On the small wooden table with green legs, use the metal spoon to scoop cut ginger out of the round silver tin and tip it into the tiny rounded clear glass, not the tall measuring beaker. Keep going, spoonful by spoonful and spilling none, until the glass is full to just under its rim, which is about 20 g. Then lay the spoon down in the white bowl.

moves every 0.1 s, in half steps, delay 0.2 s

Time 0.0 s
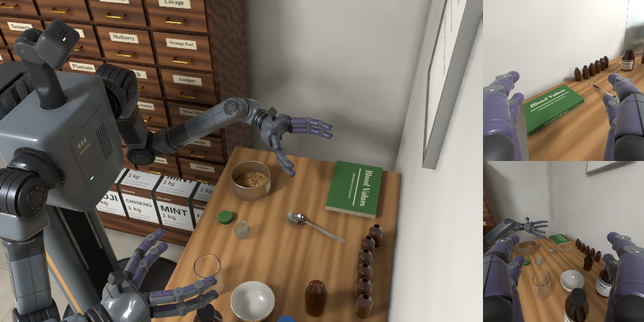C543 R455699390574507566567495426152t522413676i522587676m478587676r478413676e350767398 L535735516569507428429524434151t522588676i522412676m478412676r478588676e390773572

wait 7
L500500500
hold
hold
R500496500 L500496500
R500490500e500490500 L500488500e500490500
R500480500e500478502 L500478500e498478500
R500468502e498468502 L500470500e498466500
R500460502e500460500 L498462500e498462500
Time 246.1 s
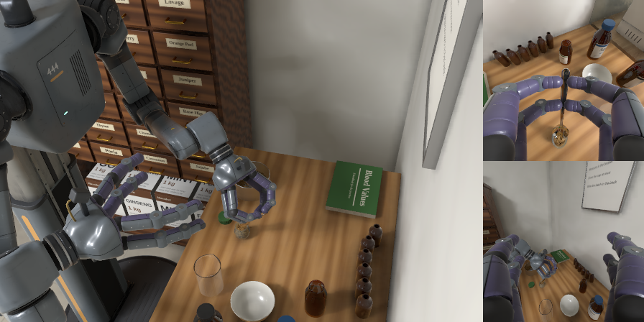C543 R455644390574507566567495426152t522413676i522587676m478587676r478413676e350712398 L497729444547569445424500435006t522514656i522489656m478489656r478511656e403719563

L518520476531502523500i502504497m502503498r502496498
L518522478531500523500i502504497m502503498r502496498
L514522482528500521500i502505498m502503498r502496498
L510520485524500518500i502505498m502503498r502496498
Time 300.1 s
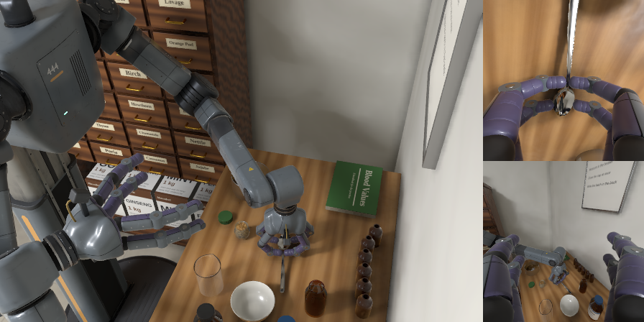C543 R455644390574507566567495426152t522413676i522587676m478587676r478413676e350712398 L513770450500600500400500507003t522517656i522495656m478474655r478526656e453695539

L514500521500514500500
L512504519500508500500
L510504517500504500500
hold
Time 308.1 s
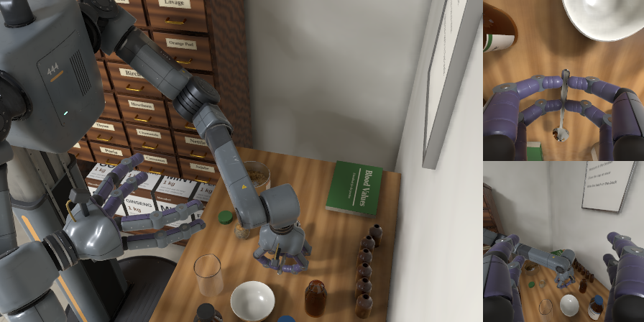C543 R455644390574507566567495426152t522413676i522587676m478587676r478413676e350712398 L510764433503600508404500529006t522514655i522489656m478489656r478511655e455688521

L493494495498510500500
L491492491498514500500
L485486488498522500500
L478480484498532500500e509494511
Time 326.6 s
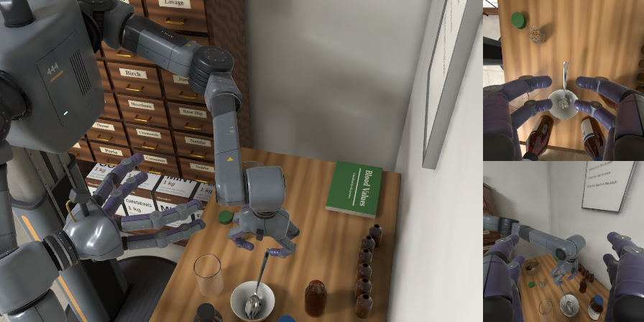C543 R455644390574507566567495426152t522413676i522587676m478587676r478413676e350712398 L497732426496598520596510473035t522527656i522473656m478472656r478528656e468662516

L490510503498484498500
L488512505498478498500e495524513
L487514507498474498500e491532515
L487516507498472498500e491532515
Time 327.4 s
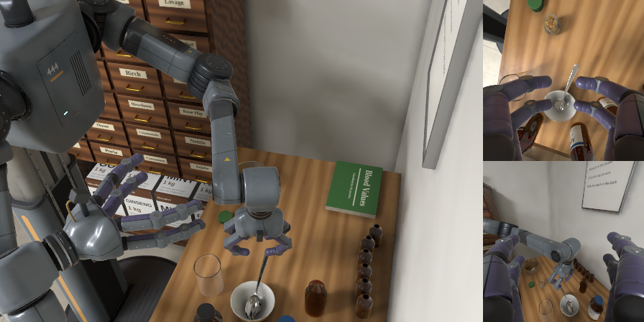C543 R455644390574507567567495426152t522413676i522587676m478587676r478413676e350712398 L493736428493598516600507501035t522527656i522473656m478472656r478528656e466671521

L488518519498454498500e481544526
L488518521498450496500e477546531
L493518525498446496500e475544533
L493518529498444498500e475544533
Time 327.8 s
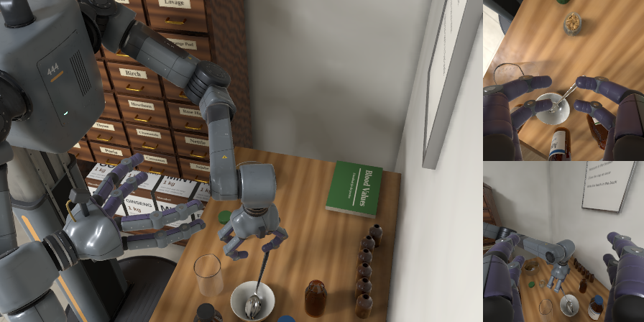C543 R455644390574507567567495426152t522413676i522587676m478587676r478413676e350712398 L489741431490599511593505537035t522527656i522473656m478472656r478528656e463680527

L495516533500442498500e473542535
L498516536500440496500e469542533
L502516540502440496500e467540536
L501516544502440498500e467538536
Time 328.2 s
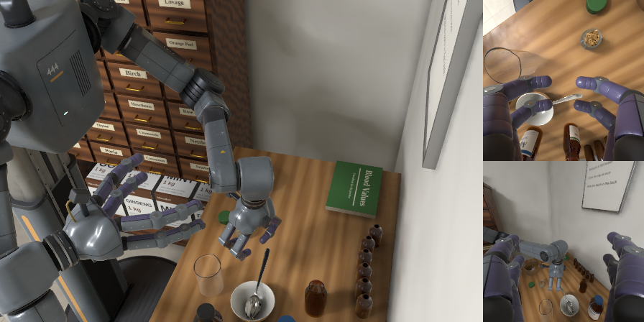C543 R455644390574507567567495426152t522413676i522587676m478587676r478413676e350712398 L488745437489599504569504572035t522527656i522473656m478472656r478528656e457690535

L503514546502440498500e467536536
L505512548502440496500e465532536
L507512550504440496500e465530536
L505512552504444496500e465526534
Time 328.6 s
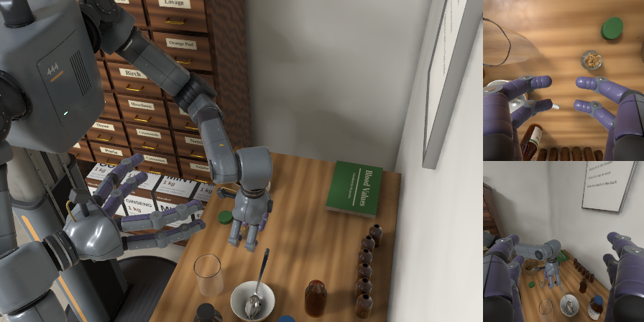C543 R455644390574507567567495426152t522413676i522587676m478587676r478413676e350712398 L488748445490600501534503594035t522527656i522473656m478472656r478528656e450699543

L505512552504446496500
L507508550504448496500
L505508548502452498500
L505508548502456498500
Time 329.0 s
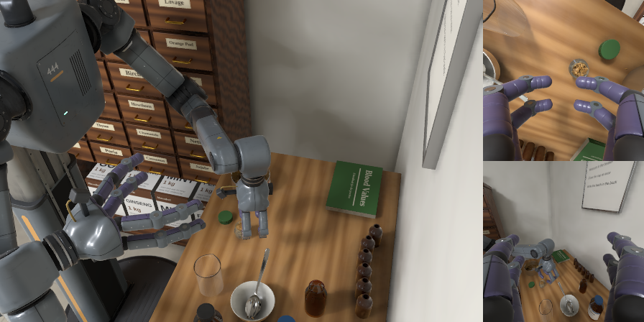C543 R455644390574507567567495426152t522413676i522587676m478587676r478413676e350712398 L490750458494600498484501599035t522527656i522473656m478472656r478528656e442705551

L505506544504460496500
L504504538504466496500
L504504534504472498500
L503502528502476498500
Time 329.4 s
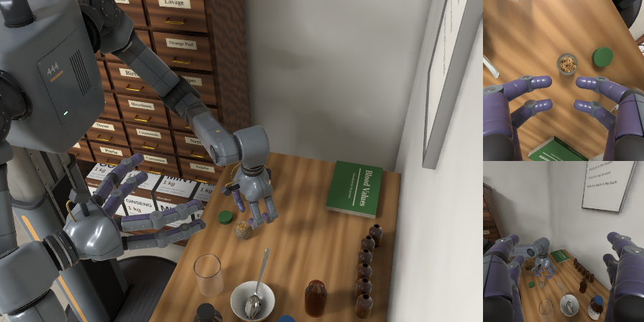C543 R455644390574507567567495426152t522413676i522587676m478587676r478413676e350712398 L491752468497600498452500587035t522527656i522473656m478472656r478528656e436708558

L502502522502480498500
L502500516502486498500
L499500510
L498500504500498500500
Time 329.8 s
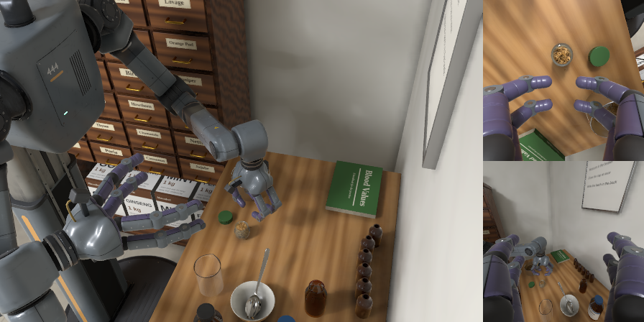C543 R455644390574507567567495426152t522413676i522587676m478587676r478413676e350712398 L492752474500600499436500576035t522527656i522473656m478472656r478528656e432710561

L500500500
hold
hold
L500512500t500497500i500503500m500504500r500497500
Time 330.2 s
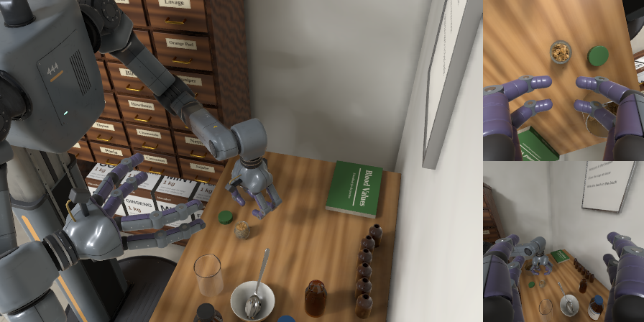C543 R455644390574507566567495426152t522413676i522587676m478587676r478413676e350712398 L492753475500600500433500574035t522527656i522473656m478472656r478528656e431710562

L500524502502500500500t500495500i500505500m500505500r500495500
L502536502m500505500r500495500
L502544500t500497500i500505500m500505500r500495500
L500550500t500498500i500504500m500504500r500496500
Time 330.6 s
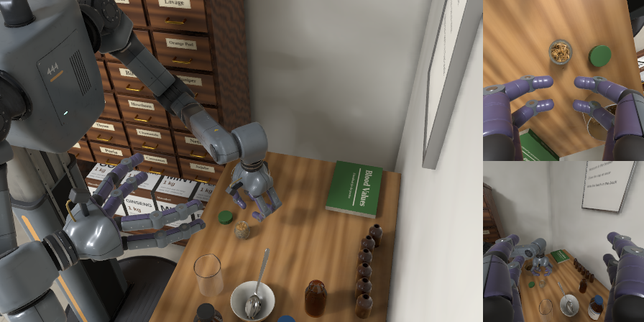C543 R455644390574507566567495426152t522413676i522587676m478587676r478413676e350712398 L492756476500600501433500574029t522524656i522476656m478476656r478525656e431710562

L500548500t500498500
L500542500t500501500i500501500
L500532500t500499499i500504499m500505498r500496498
L498522500t500500499i500501500m500501500r500499500
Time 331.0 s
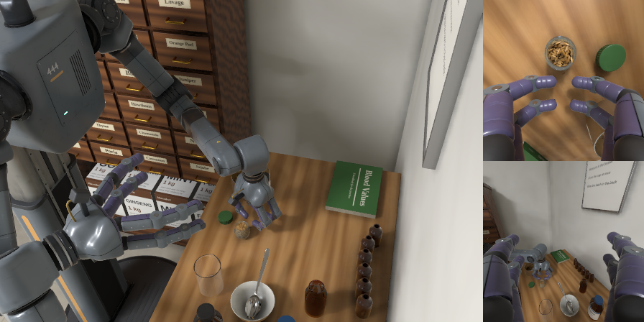C543 R455644390574507566567495426152t522413676i522587676m478587676r478413676e350712398 L493767475500600501433499574022t522521656i522480656m478480656r478520656e429711562

L498514500t500497499i500504498m500504498r500496498
Lt500498501i500499501m500498501r500501501
Lt500499501
hold
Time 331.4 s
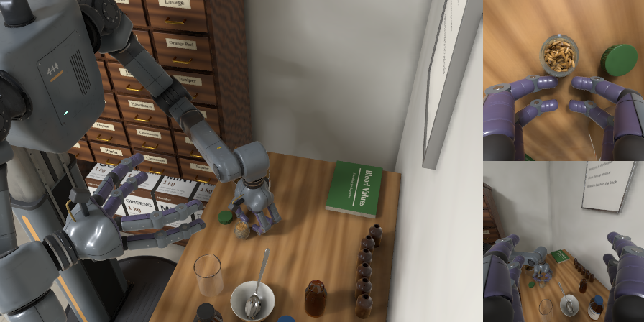C543 R455644390574507566567495426152t522413676i522587676m478587676r478413676e350712398 L492771475500600501433499574018t522520655i522483655m478483655r478518655e429711562

hold
L502504500i500499500
L502508500
L500508500
L500506500
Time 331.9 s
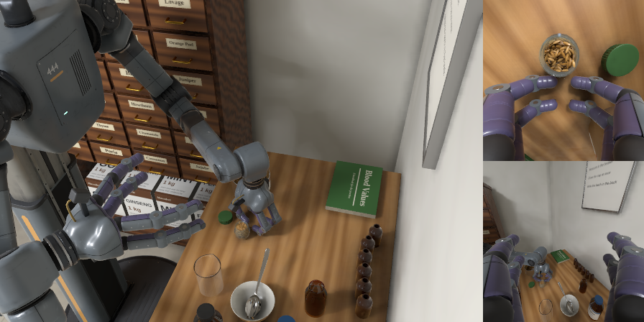C543 R455644390574507566567495426152t522413676i522587676m478587676r478413676e350712398 L493772475500600501433500574020t522520656i522481656m478481656r478519656e428711562

hold
hold
Lt500495500i500505500m500505500r500495500
hold
Lt500495500m500505500r500495500
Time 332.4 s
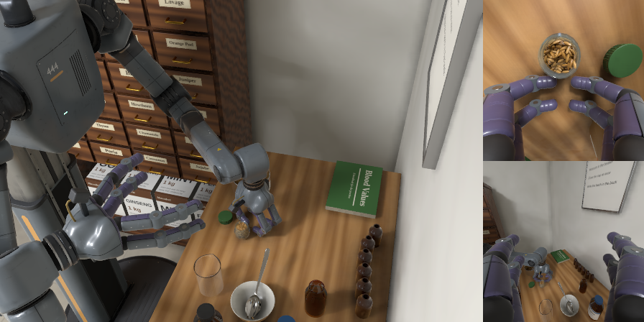C543 R455644390574507566567495426152t522413676i522587676m478587676r478413676e350712398 L493773475500600500433500574020t522520656i522481656m478481656r478519656e428711562

Lt500497500i500505500m500505500r500495500
Lt500497500i500505500m500505500r500495500
Lt500497500m500505500r500495500
Lt500496500i500505500m500505500r500495500
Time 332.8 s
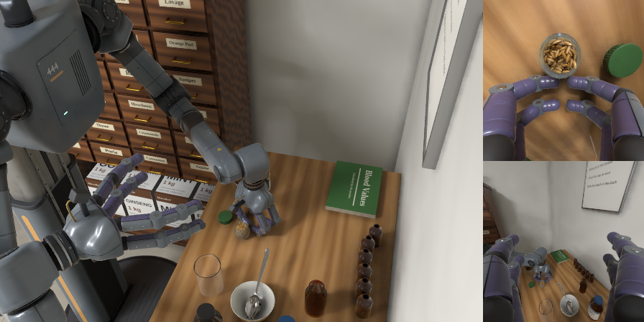C543 R455644390574507566567495426152t522413676i522587676m478587676r478413676e350712398 L493773475500600500433500574009t522514656i522486656m478486656r478514656e428711562

Lt500496500i500505500m500505500r500495500
Lt500496500
Lt500496500i500503500
Lt500499499i500502499m500503498r500497498
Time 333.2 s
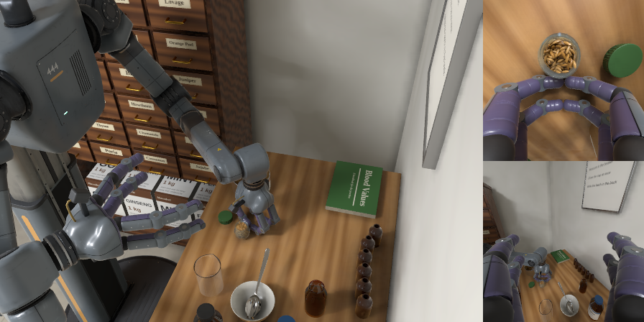C543 R455644390574507566567495426152t522413676i522587676m478587676r478413676e350712398 L493773475500600500433500574000t522510656i522491656m478491656r478508656e428711562

Lt500498498i500506497m500506497r500494497
Lt500498498r500493497
Lm500506497
Lr500494497
hold
L500498500
L500492500
L500486500
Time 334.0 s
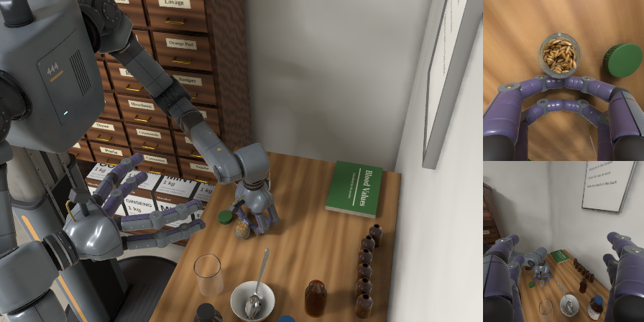C543 R455644390574507566567495426152t522413676i522587676m478587676r478413676e350712398 L493773475500600501433500574000t522508655i522494655m478492656r478507656e428711562

L500482500
L500480500
L500480500
L500484500
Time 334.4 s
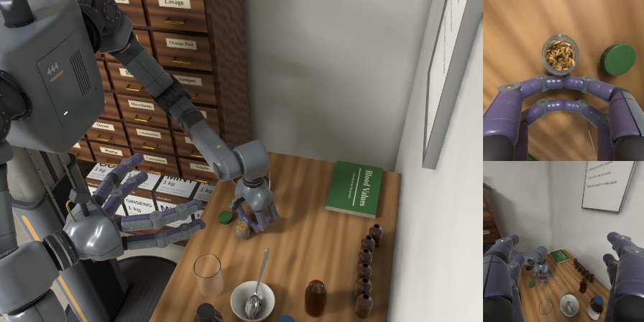C543 R455644390574507566567495426152t522413676i522587676m478587676r478413676e350712398 L493770475500600500433500574000t522508655i522494655m478492656r478507656e429711562

L500492500
L500498500
hold
hold
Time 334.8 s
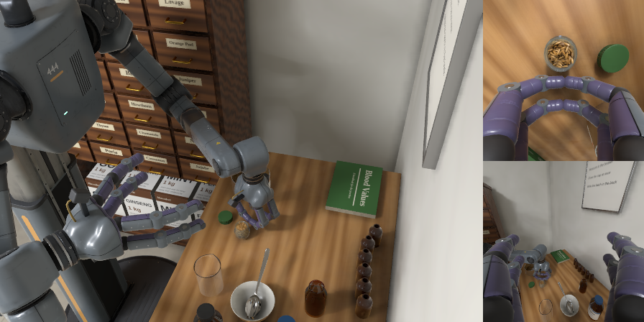C543 R455644390574507566567495426152t522413676i522587676m478587676r478413676e350712398 L493767475500600500433500574000t522508655i522494655m478492656r478507656e429711562

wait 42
L500488500
L500476502
L499462508
L499454512500498500500
L500456516500488500500
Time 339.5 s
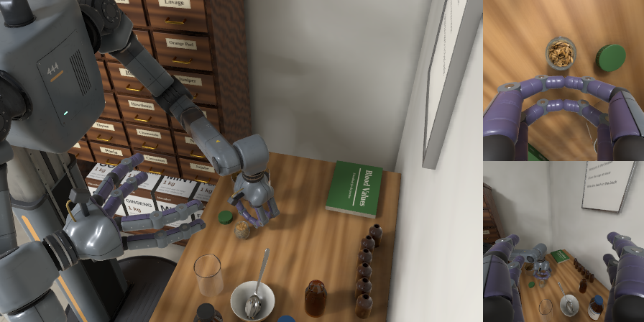C543 R455644390574507566567495426152t522413676i522587676m478587676r478413676e350712398 L493764475500600500433500574000t522508655i522494655m478492656r478507656e429711562

L498466520500478502500
L497474532500470502500
L497480547500466500500
L494486561500466500500
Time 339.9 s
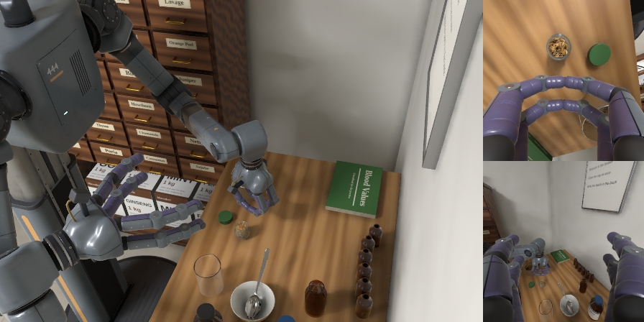C543 R455644390574507567567495426152t522413676i522587676m478587676r478413676e350712398 L492756478500600500429500570000t522508655i522494655m478492656r478507656e429711563

L493490571500466500500
L493496573500466500500
L493500569502466502500
L493502567502464502500
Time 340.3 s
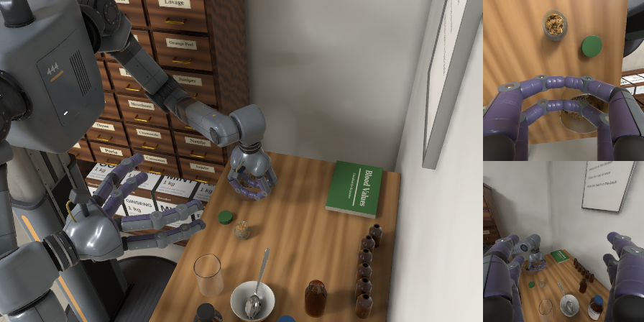C543 R455644390574507567567495426152t522413676i522587676m478587676r478413676e350712398 L491752491500600499412500547000t522508655i522494655m478492656r478507656e421713570

L495506565502466500500
L495508551502470500500
L496508537500474500500
L499516526500482500500
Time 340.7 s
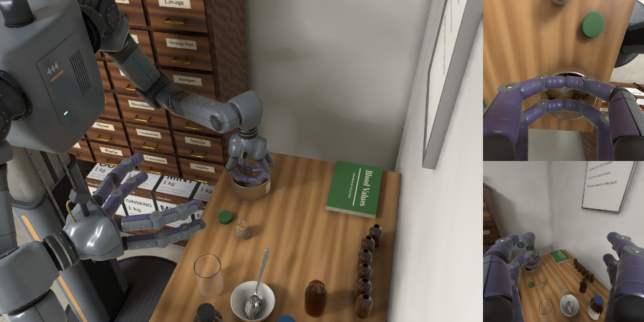C543 R455644390574507567567495426152t522413676i522587676m478587676r478413676e350712398 L490752507500600499402500522000t522508655i522494655m478492656r478507656e412713577

L498526520502490500500
L499528512
L499524506
L500512502500500500500
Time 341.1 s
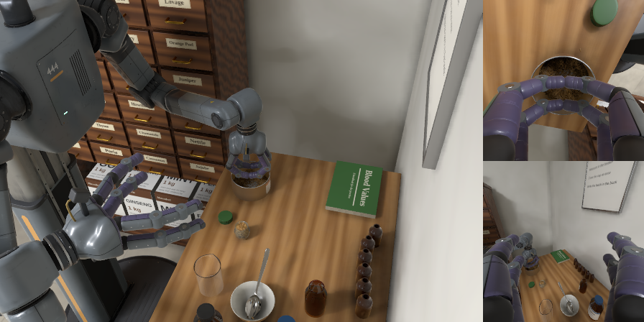C543 R455644390574507567567495426152t522413676i522587676m478587676r478413676e350712398 L489756513500600499400500507000t522508655i522494655m478492656r478507656e407714579

hold
hold
hold
hold
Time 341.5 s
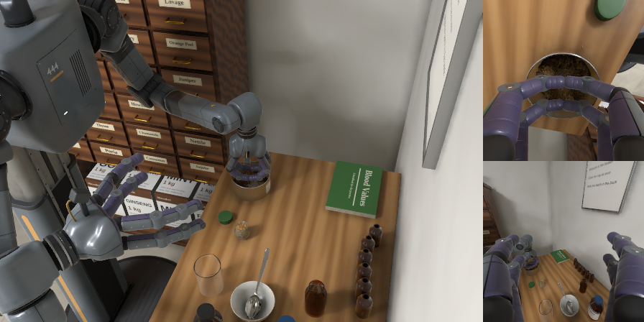C543 R455644390574507566567495426152t522413676i522587676m478587676r478413676e350712398 L489759514500600500400500507000t522508655i522494655m478492656r478507656e406714579

hold
Li500503498m500505497r500495497
Lt500502499i500498499m500500498r500501498
Lt500507500i500491500m500493499r500508499
Lt500510501i500489500m500490500r500511500
Li500490501
hold
Lt500501500
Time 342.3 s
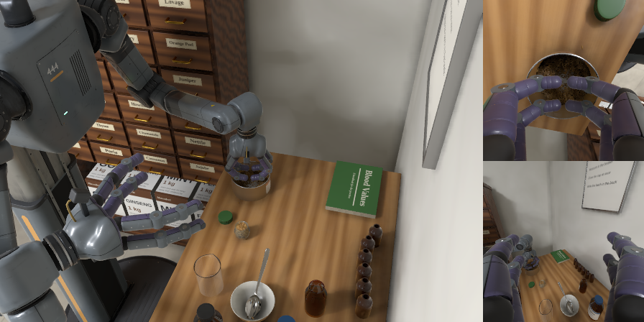C543 R455644390574507566567495426152t522413676i522587676m478587676r478413676e350712398 L489759514500600500400500507011t522516656i522486655m478486655r478515655e406714579

hold
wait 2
L498494498500504500500t500501500i500499500m500498500r500501500
L498488496500508500500
L497482494500510500500
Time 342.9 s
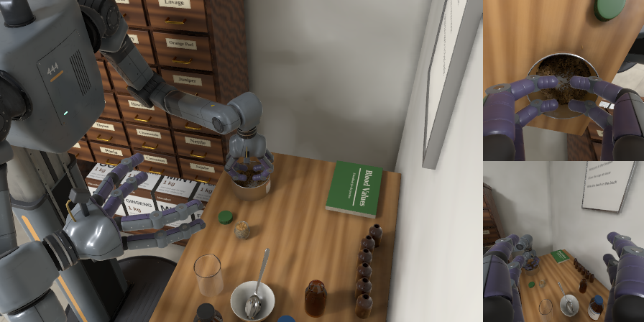C543 R455644390574507566567495426152t522413676i522587676m478587676r478413676e350712398 L489759514500600500400500507017t522518656i522482656m478482656r478518656e406714579

L495480492500514500500i500499500r500501500
L491482487500518500500
L486484479500520500500
L478486462500522500500
